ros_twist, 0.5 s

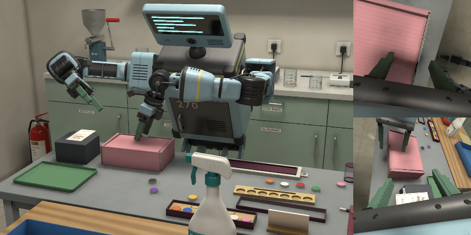R 526 -267 1061, 33 78 -53, 83 4 56, 80. L 511 -87 960, 8 -33 -94, -100 -5 -6, 72. Base. Camera 1910 566 1514, -89 -33 -31, -34 94 -1

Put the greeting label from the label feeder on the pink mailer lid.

right_twist: {linear: {x: 0.000, y: 0.000, z: 0.000}, angular: {x: 0.00, y: 0.00, z: 0.00}}
right_gripper: {position: 0.080}
left_twist: {linear: {x: -0.001, y: 0.020, z: 0.111}, angular: {x: -0.03, y: -0.01, z: 0.00}}
left_gripper: {position: 0.069}
cmd_vel: {linear: {x: 0.000, y: 0.000}, angular: {z: 0.000}}
